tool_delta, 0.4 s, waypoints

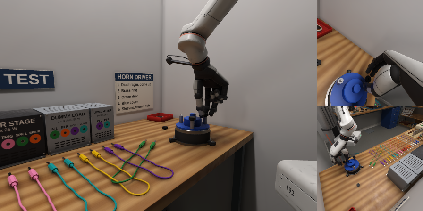R 191 125 705, 1 100 -1, 70 0 72, 32, tips 21 40 177, 34 93 178, 9 93 178, -14 57 93, -30 55 84. Base. Camera 1038, 0 14 99, 100 0 0

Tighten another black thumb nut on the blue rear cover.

R499499500500501425501t499499500i500499500m500500500r500500501l500500500 B500500500
